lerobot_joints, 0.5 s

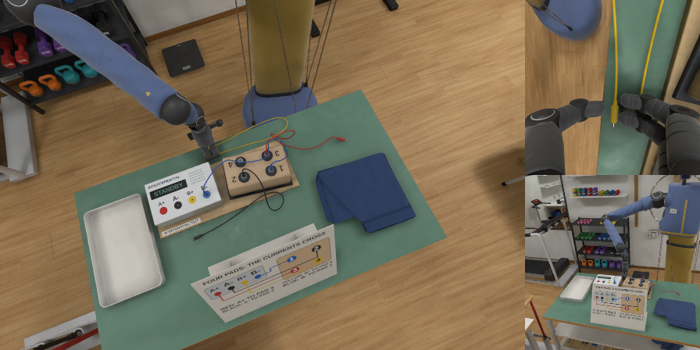R joints 60 59 -93 110 -67 -24 118, 562 -374 10, -1 0 -100, 95 32 -1, 21, tips 0 -23 158, 15 21 160, -15 21 160. Torso joints 933. Base. Camera 1032 -166 1047, -30 0 -95, 9 100 -3
{"j1.pos": 59.7, "j2.pos": 59.2, "j3.pos": -93.4, "j4.pos": 109.8, "j5.pos": -67.0, "j6.pos": -24.0, "j7.pos": 117.6, "grip.pos": 14, "thumb_x.pos": 0.0, "thumb_y.pos": -22.8, "thumb_z.pos": 158.4, "index_x.pos": 15.2, "index_y.pos": 20.6, "index_z.pos": 159.8, "middle_x.pos": -15.2, "middle_y.pos": 20.6, "middle_z.pos": 160.0, "t1.pos": 932.8, "forward.pos": 0.0, "left.pos": 0.0, "turn_left.pos": 0.0}

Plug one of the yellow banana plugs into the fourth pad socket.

{"j1.pos": 59.1, "j2.pos": 59.5, "j3.pos": -93.5, "j4.pos": 109.9, "j5.pos": -66.2, "j6.pos": -24.4, "j7.pos": 117.0, "grip.pos": 14, "thumb_x.pos": 0.0, "thumb_y.pos": -23.1, "thumb_z.pos": 158.8, "index_x.pos": 15.2, "index_y.pos": 20.6, "index_z.pos": 159.9, "middle_x.pos": -15.2, "middle_y.pos": 20.6, "middle_z.pos": 160.1, "t1.pos": 932.6, "forward.pos": 0.0, "left.pos": 0.0, "turn_left.pos": 0.0}
